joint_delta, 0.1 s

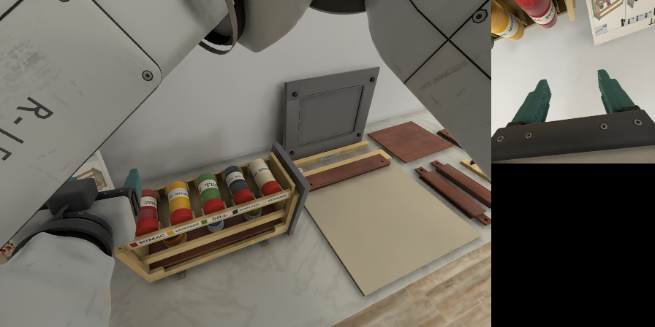R joints -1 116 -107 121 -136 97 -49, 770 304 344, 93 5 -37, 0 99 14, 70. Torso joints 463. Base. Head -20 46. Camera 518 168 586, 65 -24 -72, -34 -94 0

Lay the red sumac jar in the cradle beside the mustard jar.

R520495549497505516458510 T502 B500500500 E500500
